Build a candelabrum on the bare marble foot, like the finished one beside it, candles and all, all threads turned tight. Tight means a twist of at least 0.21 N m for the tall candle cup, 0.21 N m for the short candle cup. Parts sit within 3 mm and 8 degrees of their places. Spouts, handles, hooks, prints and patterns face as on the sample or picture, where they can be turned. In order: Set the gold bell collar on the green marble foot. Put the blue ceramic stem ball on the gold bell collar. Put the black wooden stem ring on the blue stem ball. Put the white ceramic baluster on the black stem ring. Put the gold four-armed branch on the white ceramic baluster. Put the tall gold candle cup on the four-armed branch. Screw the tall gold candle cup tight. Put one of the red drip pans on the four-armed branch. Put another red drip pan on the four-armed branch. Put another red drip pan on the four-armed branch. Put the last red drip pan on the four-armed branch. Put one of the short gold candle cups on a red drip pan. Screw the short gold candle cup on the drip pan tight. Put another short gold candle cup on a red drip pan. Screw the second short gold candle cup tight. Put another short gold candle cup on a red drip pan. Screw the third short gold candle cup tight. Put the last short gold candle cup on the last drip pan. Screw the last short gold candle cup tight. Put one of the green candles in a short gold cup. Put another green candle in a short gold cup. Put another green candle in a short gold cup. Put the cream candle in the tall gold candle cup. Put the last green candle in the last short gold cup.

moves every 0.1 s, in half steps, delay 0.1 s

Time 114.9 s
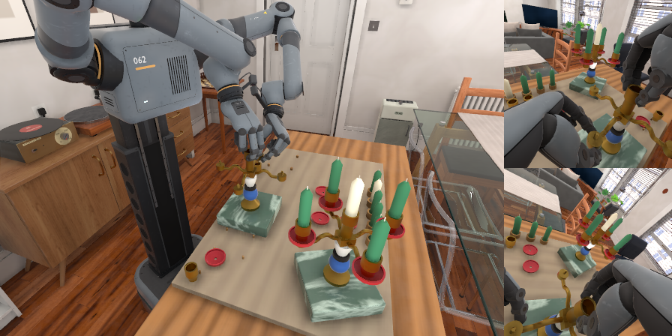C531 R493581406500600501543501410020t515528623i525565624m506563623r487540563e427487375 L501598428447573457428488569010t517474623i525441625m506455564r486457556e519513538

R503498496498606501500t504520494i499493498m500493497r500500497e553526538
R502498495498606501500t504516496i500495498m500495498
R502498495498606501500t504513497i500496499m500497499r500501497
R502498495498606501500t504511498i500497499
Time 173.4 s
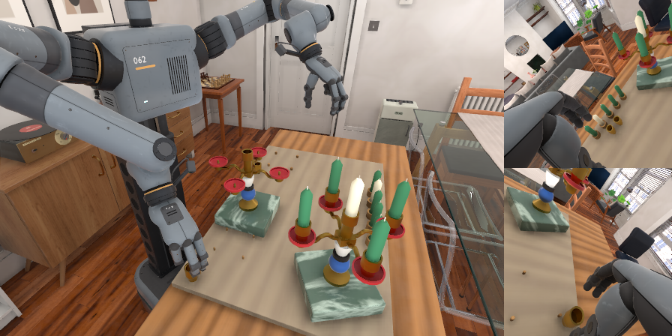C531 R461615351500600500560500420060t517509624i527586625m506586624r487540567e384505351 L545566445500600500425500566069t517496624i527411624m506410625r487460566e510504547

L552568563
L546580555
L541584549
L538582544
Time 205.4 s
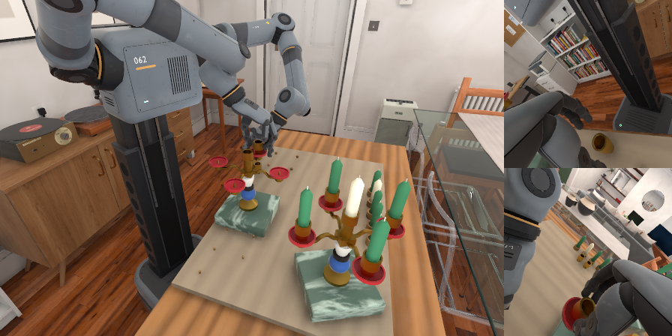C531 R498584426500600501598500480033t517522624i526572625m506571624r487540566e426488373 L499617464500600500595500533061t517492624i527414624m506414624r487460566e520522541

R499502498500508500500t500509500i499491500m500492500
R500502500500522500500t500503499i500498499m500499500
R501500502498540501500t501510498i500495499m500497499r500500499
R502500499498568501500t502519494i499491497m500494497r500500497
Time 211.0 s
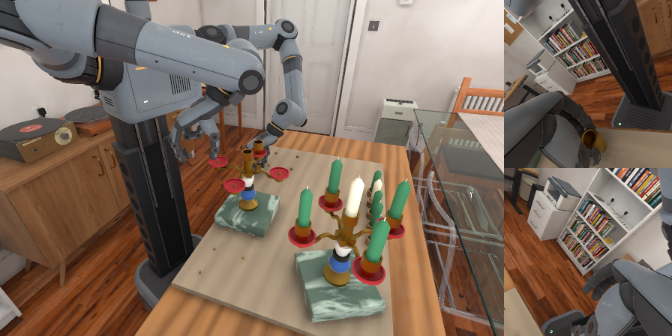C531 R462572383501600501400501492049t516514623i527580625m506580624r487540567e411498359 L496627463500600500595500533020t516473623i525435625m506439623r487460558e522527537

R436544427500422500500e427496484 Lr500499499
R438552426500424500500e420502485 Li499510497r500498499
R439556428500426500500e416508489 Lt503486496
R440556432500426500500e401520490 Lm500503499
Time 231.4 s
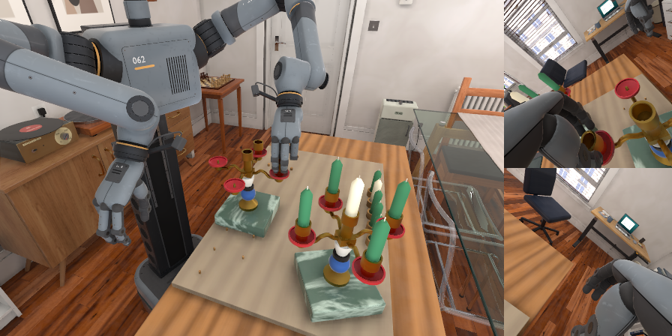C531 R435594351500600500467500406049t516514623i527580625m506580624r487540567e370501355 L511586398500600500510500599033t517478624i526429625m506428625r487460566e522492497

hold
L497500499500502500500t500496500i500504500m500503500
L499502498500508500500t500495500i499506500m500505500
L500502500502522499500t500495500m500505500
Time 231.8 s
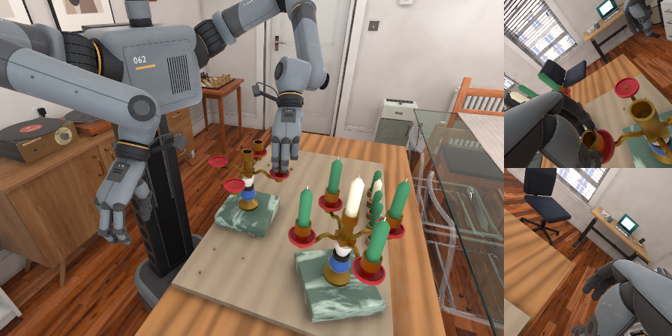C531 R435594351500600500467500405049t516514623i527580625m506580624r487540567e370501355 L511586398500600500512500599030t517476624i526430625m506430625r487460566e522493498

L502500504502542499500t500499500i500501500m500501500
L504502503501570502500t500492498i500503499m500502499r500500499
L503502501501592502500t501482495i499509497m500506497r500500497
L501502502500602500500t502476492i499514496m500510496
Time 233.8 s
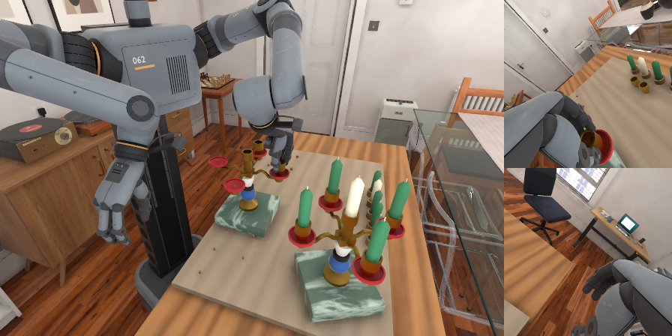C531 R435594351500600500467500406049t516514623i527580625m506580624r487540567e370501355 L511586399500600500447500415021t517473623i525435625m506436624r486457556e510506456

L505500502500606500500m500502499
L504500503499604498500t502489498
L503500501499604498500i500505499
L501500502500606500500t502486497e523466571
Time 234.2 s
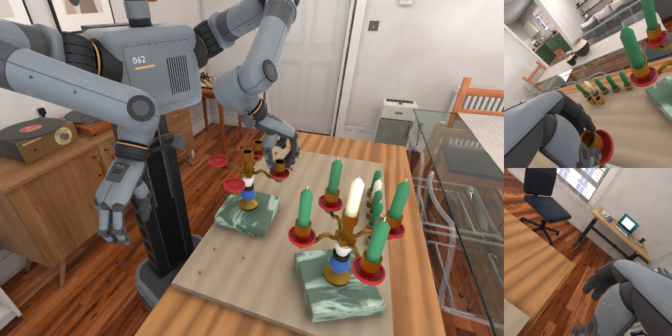C531 R435594351500600500467500405049t516514623i527580625m506580624r487540567e370501355 L512586399500600501402501479022t517474624i525435624m506436623r486457556e512497465

L501500502501606502500
L501500502498606501500
L499502503498604501500t500488497m500502500
L499500503498600501500t500489497m500501500
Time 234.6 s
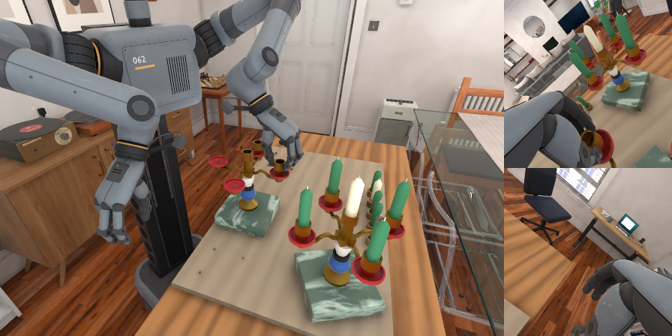C531 R435594351500600500467500405049t516514623i527580625m506580624r487540567e370501355 L511586399501600501416500555022t518473624i525434625m506436623r486457556e518492481

L499502503501594502500t500490498e517508572
R502500499 L499500503499564503500t500491498
L498500501496526502500t499492498e503500519
hold
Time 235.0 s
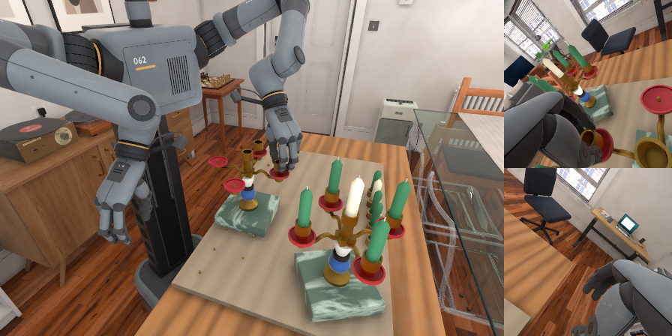C531 R435594351500600500467500405049t516514623i527580625m506580624r487540567e370501355 L511586399501600501459500591022t518472624i525433625m506435624r486457556e522494495

L498500501499500503500
Lt499494499i500505499m500501500
Lr500500501
Li500504499
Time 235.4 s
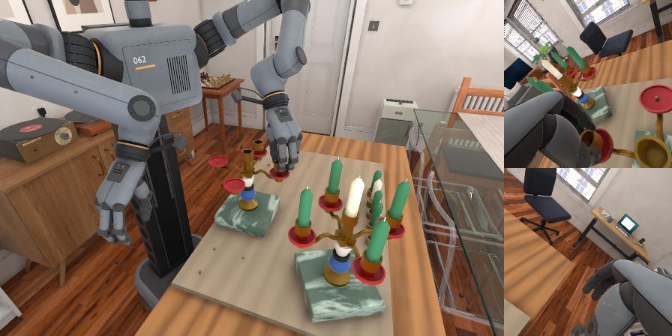C531 R435594351500600500467500405049t516514623i527580625m506580624r487540567e370501355 L511586399500600500459500591022t517473624i525434625m506435624r486457556e522493495

Lt500497499i500502499
Lt501500500i500500499m500500499r500500499
L500498500t500501500i500499500m500499500r500500499
L500498500502496499500t500502500i500498500m500498500
L500498500500482500500t500503500i500498500m500497500
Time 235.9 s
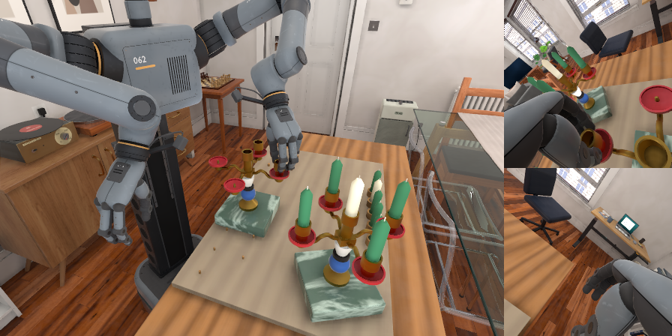C531 R435594351500600500467500405049t516514623i527580625m506580624r487540567e370501355 L511586399500600501459500591025t518474624i525432625m506434624r486457556e522493496

L500500500500466500500t500504500i500496500m500496500
L500500500500440500500
L499500498500414500500r500500501e476484431
L501498497498398501500m500499500r500501505
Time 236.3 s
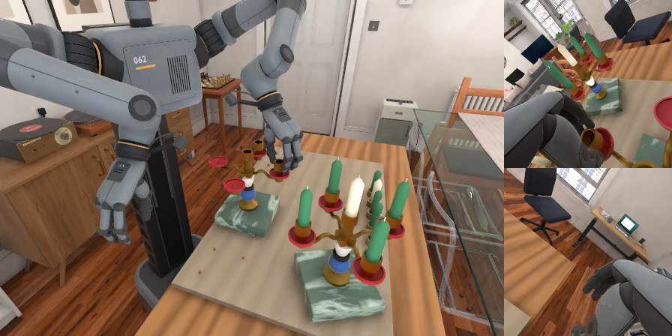C531 R435594351500600500467500405049t516514623i527580625m506580624r487540567e370501355 L512586399500600501430499571032t518478624i526428625m506430624r486457556e520491490

L501498497497394499500r500503506
L501500497499394498500t499500500r500502507e467510414
L500500500500396500500i500501500r500501505
L501500502501396502500r500500504
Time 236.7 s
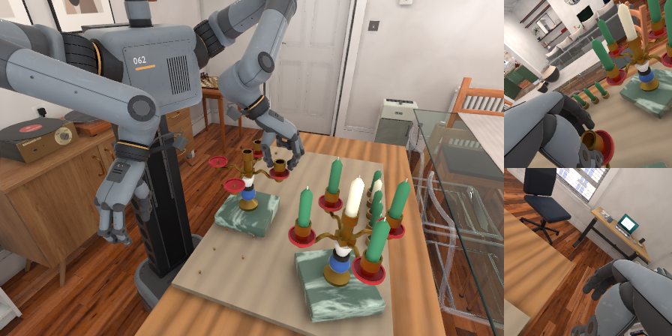C531 R435594351500600500467500405049t516514623i527580625m506580624r487540567e370501355 L512586399500600500400500500033t517478624i526428625m506429624r487460563e514491473

L501500502501394502500
L503502501500396500500
L502502499500396500500
L500500500500396500500e492544466
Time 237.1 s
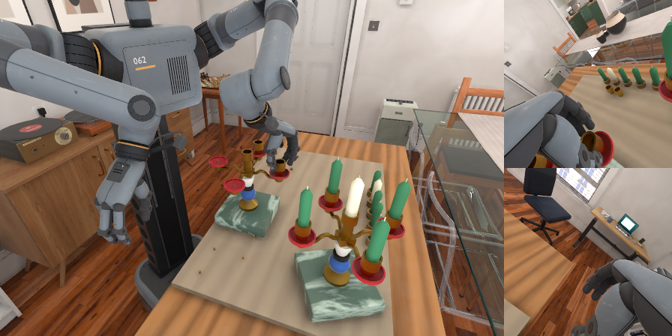C531 R435594351500600500467500405049t516514623i527580625m506580624r487540567e370501355 L512586399500600500430500428033t516478624i526429625m506429624r487460566e510500460

L501500502500396500500
L501500502498396501500
L501502502498396501500r500500501
L502502504498396501500
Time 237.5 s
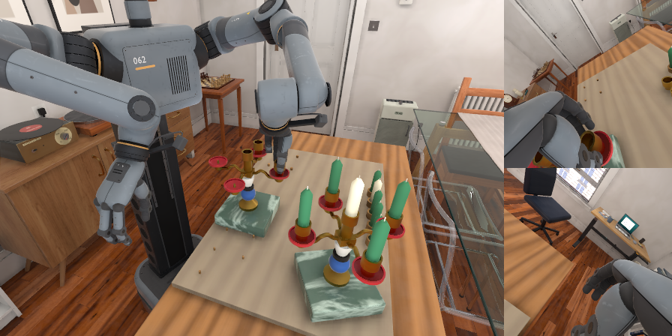C531 R435594351500600500467500405049t516514623i527580625m506580624r487540567e370501355 L512586399500600500503500400033t516478624i526429625m506429624r487460566e510510454

L501500502498398501500
L501500502498398501500
L501500502498396501500e539510550
L500500500498396501500
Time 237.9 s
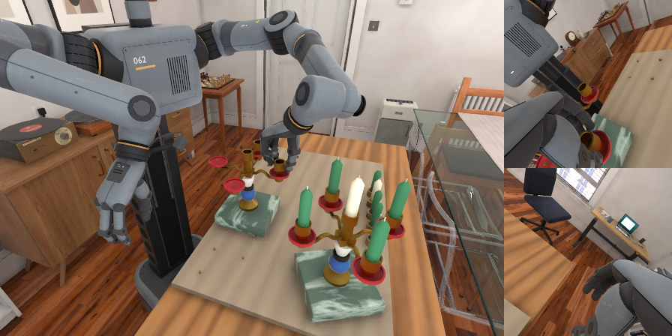C531 R435594351500600500467500405049t516514623i527580625m506580624r487540567e370501355 L512586399500600500573500431033t516478624i526429625m506429624r487460567e516517460

L498500501498396501500
L498500501498396501500
L500498500498396501500
L500498500498394501500e524472596
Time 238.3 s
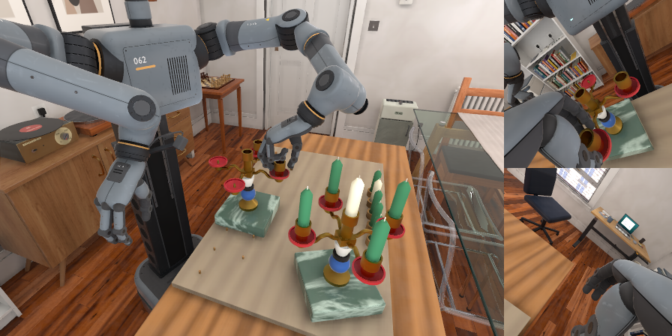C531 R435594351500600500467500405049t516514623i527580625m506580624r487540567e370501355 L512586399500600501600500504033t516478624i526429625m506429624r487460567e525517475

L498498501497394499500
L496498502497396499500
L497498499497396499500
L497500499497398499500
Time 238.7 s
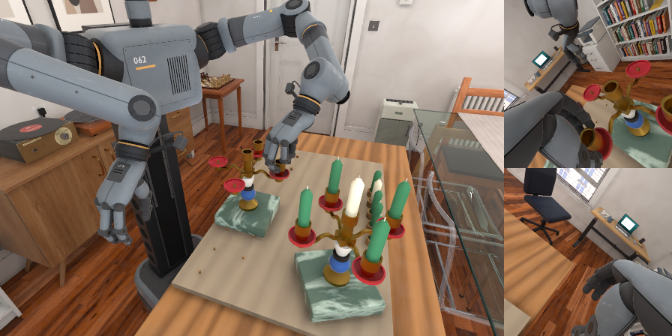C531 R435594351500600500467500405049t516514623i527580625m506580624r487540567e370501355 L512586399500600502567499575033t516478624i526429625m506429624r487460567e528510494

L496500497497402499500
L496498497496428500500
L497496499497468499500
L498498501500492500500
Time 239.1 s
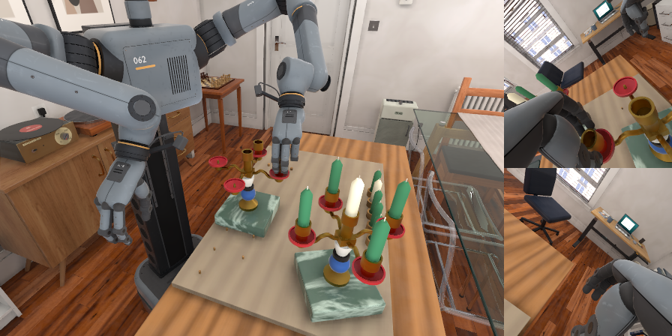C531 R435594351500600500467500405049t516514623i527580625m506580624r487540567e370501355 L512586398500600500512500599033t516478624i526429625m506429624r487460567e523494498

hold
Lt500499500i500501500
L501500502500502500500t500493500i499507500m500506500
L500502500499504498500t500489500i499511500m500511500
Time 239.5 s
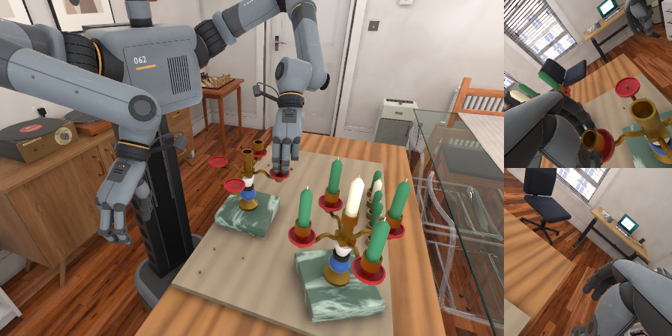C531 R436594351500600500467500405049t516514623i527580625m506580624r487540567e370501355 L512586399500600500510500599032t517478624i526429625m506429624r487460567e522492497

L499502498499516498500t501492498i500504499m500503499r500500499
L500502500500532500500t502483495i499507497m500505497r500500497
L501502502502558499500t504472490i499511496m500507496
L503500501502584499500t503472490i499513496m500509496r500500497e526574494
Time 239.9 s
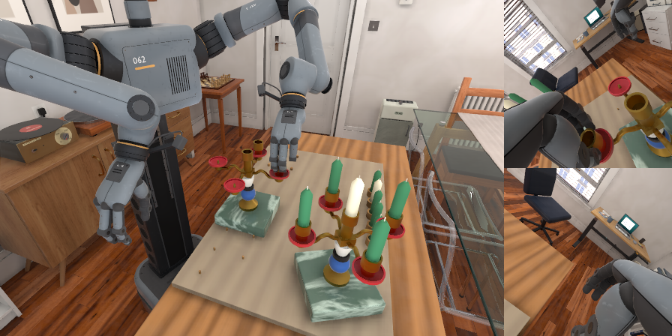C531 R435594351500600500467500405049t516514623i527580625m506580624r487540567e370501355 L512586399500600500528500596022t517472623i525433625m506436623r487460565e524498499

L500500500500598500500i499516495m500510496r500500497
L498500501500604500500m500511496r500500497
L498500501502604499500r500500497
L499500503502604499500r500500497
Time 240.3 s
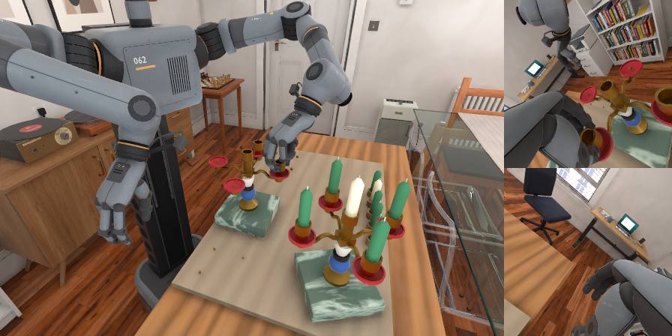C531 R435594351500600500467500406049t516514623i527580625m506580624r487540567e370501355 L512586399500600500586500552020t516470623i525432625m506435623r487460562e528512493

L499500503502604499500
L500502504502604499500r500499497
L500500504503604496500e461504410
L501500506503604496500
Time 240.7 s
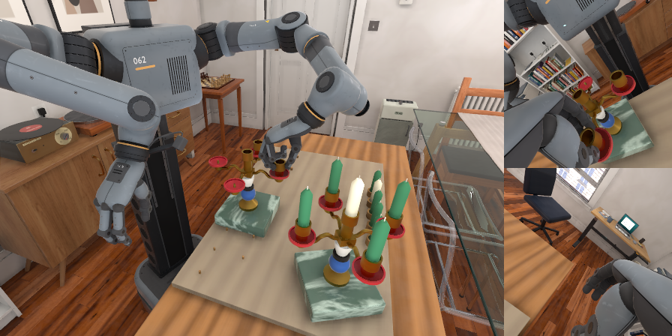C531 R435594351500600500467500406049t516514623i527580625m506580624r487540567e370501355 L512586398499600499597501476020t516471623i525433625m506435623r487459558e524519474

L501500506501604497500r500499499
L503500505501604497500
L503500505501604497500
L504500507501604497500
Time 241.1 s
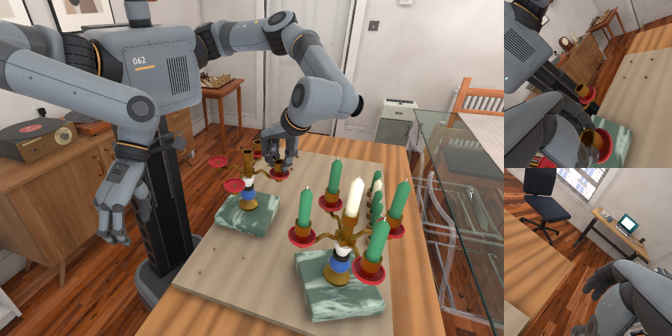C531 R435594351500600500467500406049t516514623i527580625m506580624r487540567e370501355 L511586398499600499551500414020t515471623i525434624m506435623r487458557e515518459

L505500506501602497500t506473491i499514496r500499499e476456483
L505500506501602497500
L505500506501604497500
L507500505501604497500
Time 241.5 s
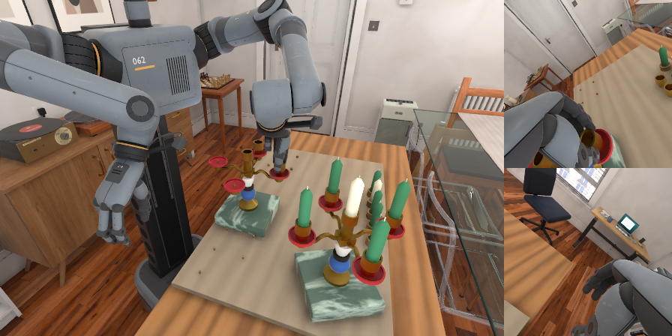C531 R435594351500600500467500406049t516514623i527580625m506580624r487540567e370501355 L511586399500600500476500403020t515472623i525435624m506437623r486457556e510510455

L507500505499604498500t506472490
L506500504500604500500
L506500504500592500500
L505500502499576498500
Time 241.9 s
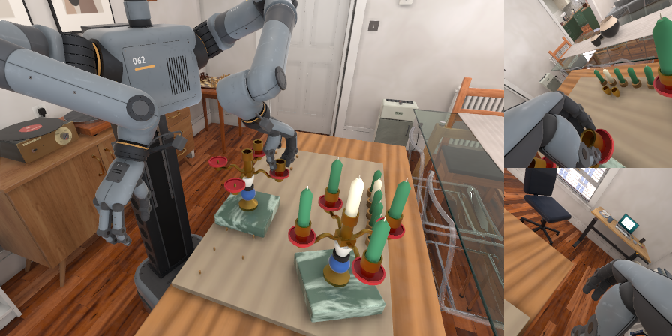C531 R435594351500600500467500405049t516514623i527580625m506580624r487540567e370501355 L511586399500600501415500448020t516473624i525435624m506437623r486457556e510500460

L505500502499566498500m500508497e510470537
L505500502500562500500
L504500500500562500500
L504500500498562501500
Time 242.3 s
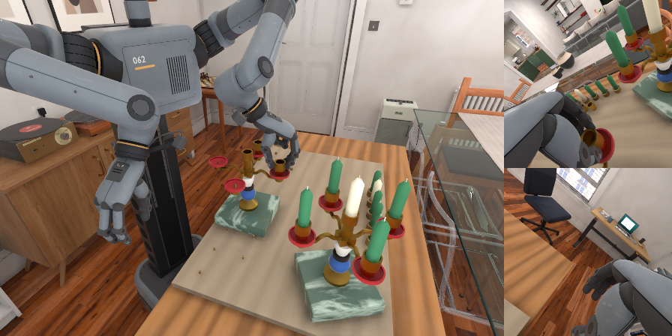C531 R435594351500600500467500405049t516514623i527580625m506580624r487540567e370501355 L511586400500600501400500495020t518473624i525434625m506438623r486457556e513494468

R502500499 L502500499498562501500
L501500497498562501500
L501500497498562501500t500472489i499515495m500505497e515490551
L498500496498562501500
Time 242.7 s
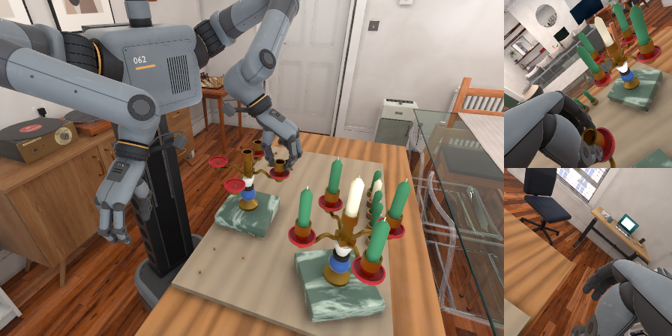C531 R435594351500600500467500405049t516514623i527580625m506580624r487540567e370501355 L512587400501600501408500540019t520472624i525433625m506440623r486457556e517492478

L498498496498554501500
L498498496498538501500t498473490m500504498
L495498496498526501500
L495498496499522503500
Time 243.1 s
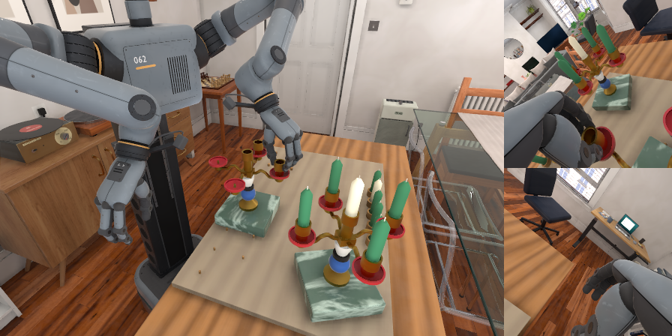C531 R435594351500600500467500405049t516514623i527580625m506580624r487540567e370501355 L512587400501600501427501568019t521471623i525432625m506440622r486457556e519491487

L499500498500494500500
Lt496474490i499518494
hold
hold
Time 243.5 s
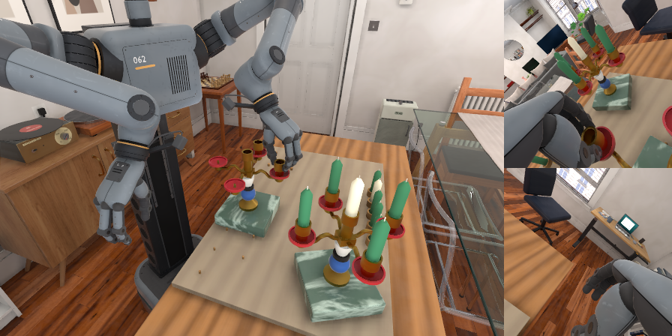C531 R435594351500600500467500406049t516514623i527580625m506580624r487540567e370501355 L512587400502600501426501567019t519471623i525432625m506440622r486457556e519491487

hold
R490500485500476500500 Lt499485496i499510498m500502500
R474500466500450500500 L501498497t500499500i500501500m500501500
R459500456502430499500 Lt500501500i500499500m500499500
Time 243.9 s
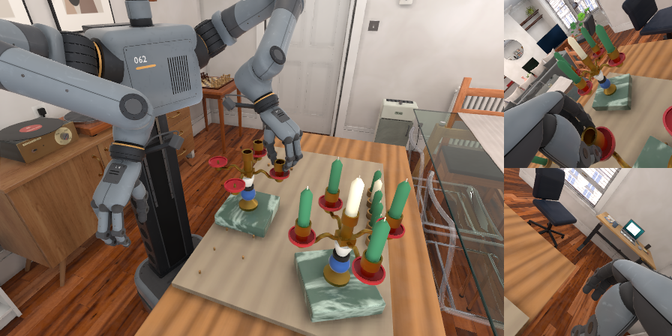C531 R434594349500600500479500402049t516514623i527580625m506580624r487540567e366501356 L512587400502600501426501567019t519472623i525432625m506440622r486457556e519491487

R457500450502422499500 Li500498500m500498500
R463498458499434498500 L497498499t499500499i500497500m500497500
R476498470499454498500 L502496504t499501499i500497500m500496500
R490498485499476498500 L515488517t499508500i501493500m500489501r500501503
